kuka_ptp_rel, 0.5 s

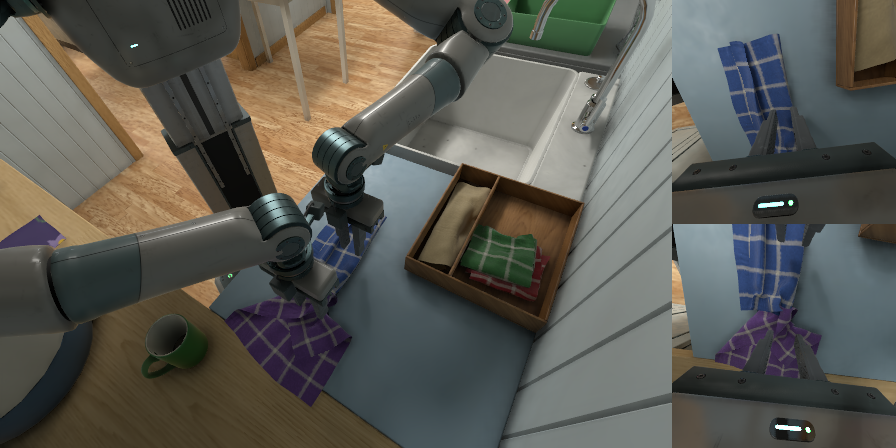R joints 74 19 -104 99 -109 74 -28, 530 -32 66, 0 0 -100, 92 39 0, 40. L joints 60 32 -93 115 58 -84 17, 460 113 52, 0 0 -100, 92 39 0, 25. Torso joints 881. Base. Camera 802 -78 669, -54 25 -81, 55 83 -11

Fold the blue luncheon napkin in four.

R: PTP_REL {A1 -2.77, A2 -2.03, A3 -1.10, A4 -2.25, A5 -2.57, A6 -1.42, A7 0.98}
L: PTP_REL {A1 -2.36, A2 -0.89, A3 -1.06, A4 -2.93, A5 -2.60, A6 2.17, A7 -0.90}
